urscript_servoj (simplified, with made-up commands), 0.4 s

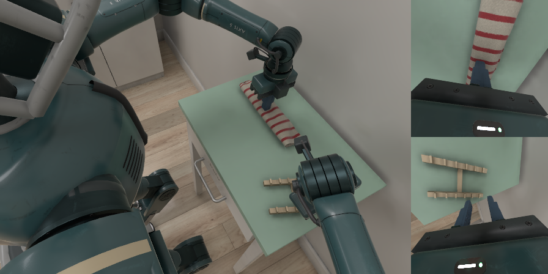R joints 93 62 -96 127 -115 77 -21, 447 -235 195, 43 -2 -90, 90 -1 43, 36. L joints 92 17 -102 76 -85 80 -34, 525 62 145, 1 0 -100, 100 -4 1, 0. Torso joints 265. Base. Camera 148 -279 705, 25 49 -84, 88 -47 -1
right: servoj([1.6294, 1.0846, -1.6817, 2.2151, -2.0015, 1.3433, -0.3625])
right: rq_move(172)
left: servoj([1.6135, 0.2997, -1.7756, 1.3302, -1.4919, 1.3953, -0.5871])
left: rq_move(255)
set_torso([0.265])
set_base([0.000, 0.000, 0.0000])

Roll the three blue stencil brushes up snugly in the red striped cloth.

right: servoj([1.6300, 1.0842, -1.6813, 2.2168, -2.0011, 1.3448, -0.3612])
left: servoj([1.5862, 0.1523, -1.7506, 0.9501, -1.4620, 1.4365, -0.8180])
